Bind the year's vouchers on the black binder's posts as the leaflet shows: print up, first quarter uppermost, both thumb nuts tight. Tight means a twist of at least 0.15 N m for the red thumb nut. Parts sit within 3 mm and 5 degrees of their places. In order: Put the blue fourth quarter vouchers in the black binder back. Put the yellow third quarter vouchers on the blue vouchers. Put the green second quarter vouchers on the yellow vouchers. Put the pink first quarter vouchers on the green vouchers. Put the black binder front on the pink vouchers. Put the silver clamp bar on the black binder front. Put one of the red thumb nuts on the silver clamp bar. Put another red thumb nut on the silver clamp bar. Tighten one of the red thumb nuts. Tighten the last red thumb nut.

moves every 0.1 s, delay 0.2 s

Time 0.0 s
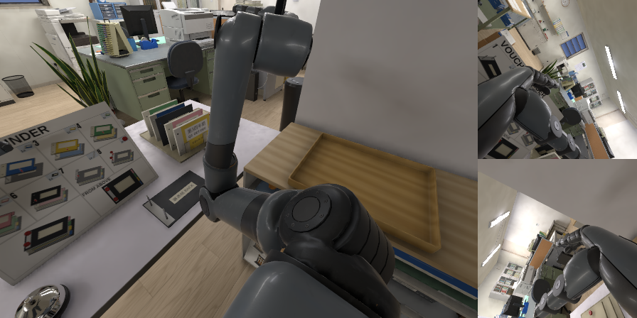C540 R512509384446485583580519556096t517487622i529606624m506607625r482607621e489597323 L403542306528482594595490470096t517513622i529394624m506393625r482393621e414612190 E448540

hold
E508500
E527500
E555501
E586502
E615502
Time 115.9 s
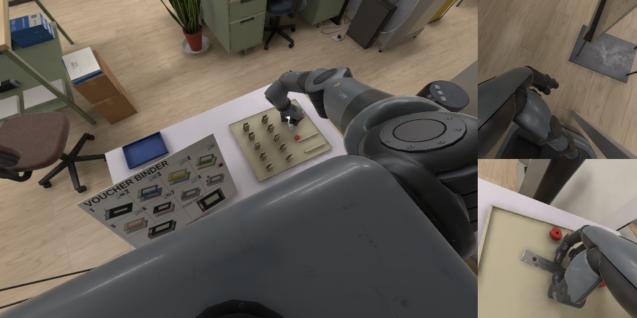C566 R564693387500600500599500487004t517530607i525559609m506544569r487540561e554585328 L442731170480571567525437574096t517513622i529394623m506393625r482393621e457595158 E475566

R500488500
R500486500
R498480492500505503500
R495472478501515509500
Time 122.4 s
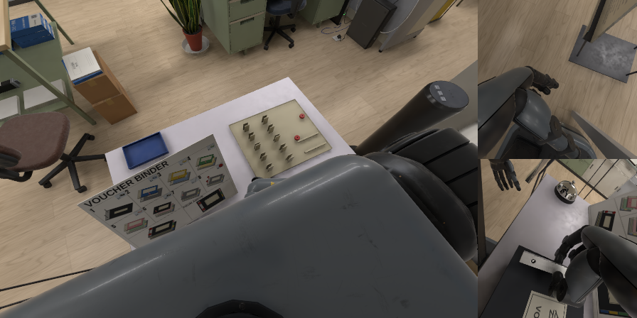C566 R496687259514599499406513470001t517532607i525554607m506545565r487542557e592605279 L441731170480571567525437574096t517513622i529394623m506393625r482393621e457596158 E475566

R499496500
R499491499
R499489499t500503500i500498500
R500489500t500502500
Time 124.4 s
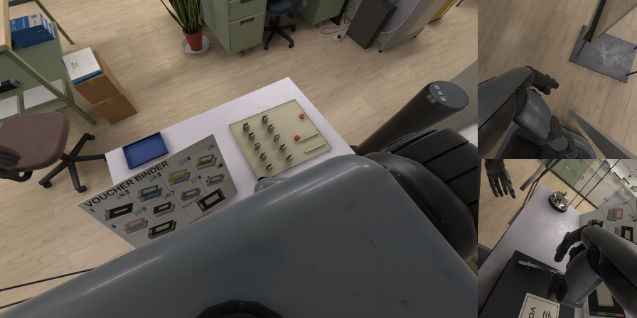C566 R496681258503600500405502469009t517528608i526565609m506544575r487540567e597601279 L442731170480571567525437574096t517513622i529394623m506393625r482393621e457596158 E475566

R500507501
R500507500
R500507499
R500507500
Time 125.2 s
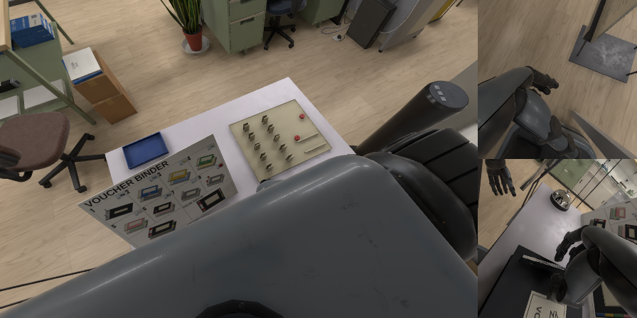C566 R496686259500600500405500468010t517528608i526565609m506544575r487540567e596601280 L442731170480571567525437574096t517513622i529394623m506393625r482393621e457596158 E475566

hold
hold
R500500501
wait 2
Rt500502500i500498500
Rt500505500i500495500
hold
Ri500495500
Ri500495500
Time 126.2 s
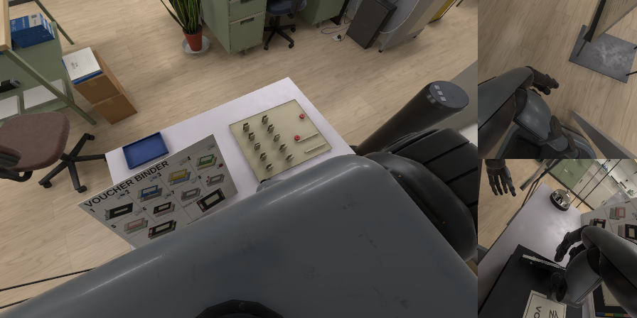C566 R496686259500600500405500468008t517529608i525563609m506544575r487540567e596601280 L442731170480571567525437574096t517513622i529394623m506393625r482393621e457596158 E475566

Ri500495500
Rt500502500i500495500
Rt500503500i500495500
Rt500504500i500495500
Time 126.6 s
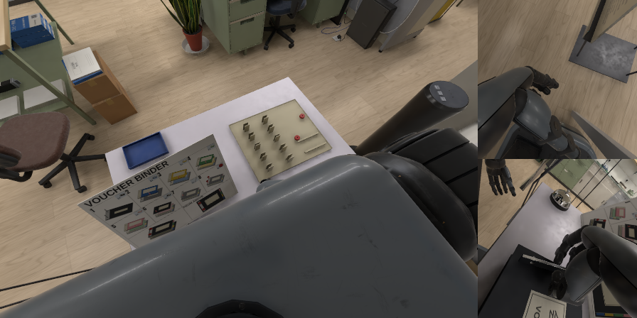C566 R496686259500600500405500468001t517533608i525557609m506544575r487540567e596601280 L442731170480571567525437574096t517513622i529394623m506393625r482393621e457596158 E475566

Rt500504500
Rt500499500i500499500
Rt501501498i500498498m500500499r500500499
Rt501503498i500496497m500500497r500500497
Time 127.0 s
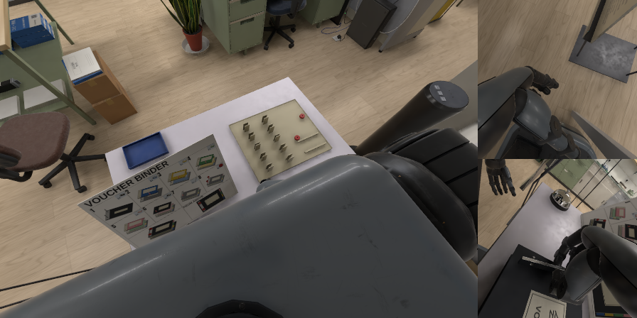C566 R496686259500600500405500468000t517536608i524552609m506544575r487540567e596601280 L442731170480571567525437574096t517513622i529394623m506393625r482393621e457596158 E475566

hold
Rt500504499m500500497r500500497
Rm500500497r500500497
Rm500500497r500500497
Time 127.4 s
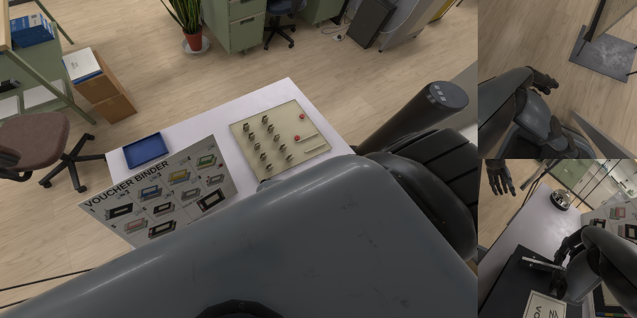C566 R496686259500600500405500468000t518536607i524551608m506544572r487540564e596601280 L442731170480571567525437574096t517513622i529394623m506393625r482393621e457596158 E475566

R499499500m500500497r500500497
R499496500m500500497r500500497
R500493500
R501492500m500500497r500501498
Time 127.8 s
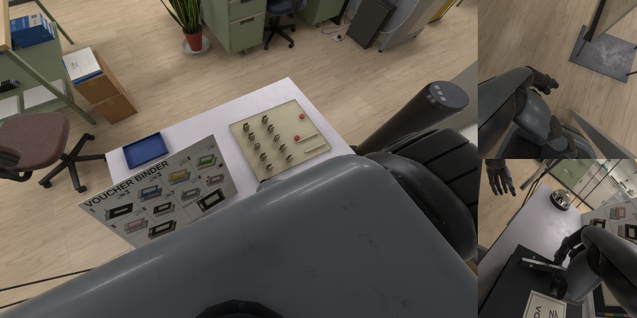C566 R496686259500600500405500468000t517536607i524552609m506544569r487540561e596601280 L442731170480571567525437574096t517513622i529394623m506393625r482393621e457596158 E475566

R501492500
R503493501500501500500e504496502
R505494503500502500500e506494502
R509497505500503500500e508492501
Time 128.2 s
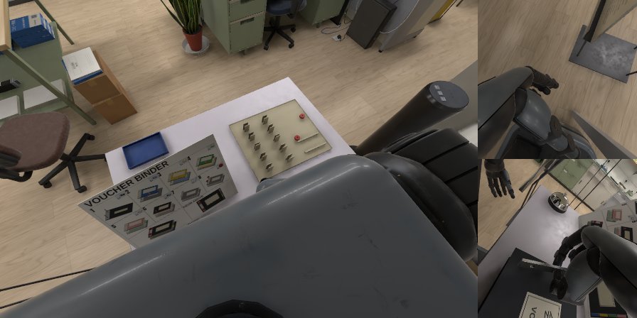C566 R496683259500600500405500468000t517536607i524552609m506544566r487541558e597600280 L442731170480571567525437574096t517513622i529394623m506393625r482393621e457596158 E475566

R513500507500504500500
R514501508500504500500
R515501508500504500500
R512502507500503500500e509491493
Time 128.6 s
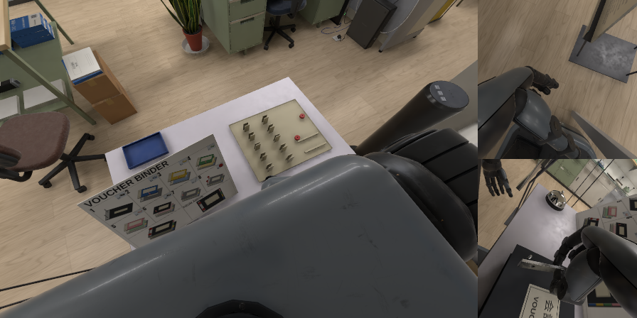C566 R500681261500600500404500472000t517536607i524551609m506544565r487541558e601597280 L442731170480571567525437574096t517513622i529394623m506393625r482393621e457596158 E475566

R509504506500503500500e507495491
R506506503e503499495
R502507502e499501499
R500505500
